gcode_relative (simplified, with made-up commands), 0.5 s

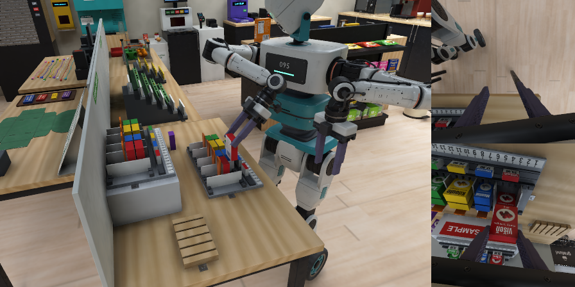R 465 27 184, 62 -25 -74, 38 92 0, 58. L 330 340 162, 0 0 -100, 24 97 0, 67. Base. Camera 1126 733 706, -56 -67 -49, -76 65 -3

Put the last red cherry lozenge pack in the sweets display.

T1 G91 G1 X0.1 Y0.0 Z-35.5 A0.0 B0.0 C0.0 S55.8
